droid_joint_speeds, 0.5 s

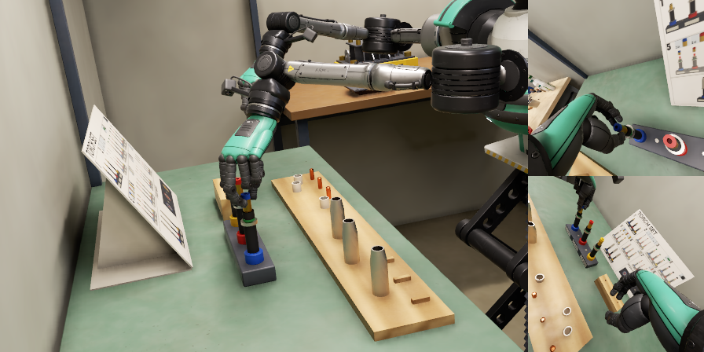R joints 87 72 -66 103 91 -68 -1, 530 -288 182, 0 0 -100, 85 52 0, 29, tips 15 25 124, 23 69 126, 6 69 125, -10 40 66, -21 39 59. L joints 102 17 -91 68 57 -92 90, 649 92 140, 0 0 -100, -77 -63 0, 18, tips 15 -31 124, 23 -63 126, 7 -63 126, -10 -40 65, -21 -39 59. Torso joints 249. Base. Camera 774 1106 519, -15 -93 -32, -97 20 -12

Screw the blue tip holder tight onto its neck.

[0.00, 0.00, 0.00, 0.00, 0.00, 0.00, 0.00, 0.70, 0.000, 0.000, 0.000, 0.000, 0.000, 0.000, 0.000, 0.000, 0.000, 0.000, 0.000, 0.000, 0.000, 0.000, 0.000, -0.04, -0.52, 0.06, -0.86, -0.02, -0.40, 0.49, 1.00, 0.001, -0.008, -0.001, 0.000, 0.019, -0.001, 0.000, 0.011, 0.000, 0.000, 0.000, 0.000, 0.000, 0.000, 0.000, 0.000, 0.000, 0.000, 0.000]
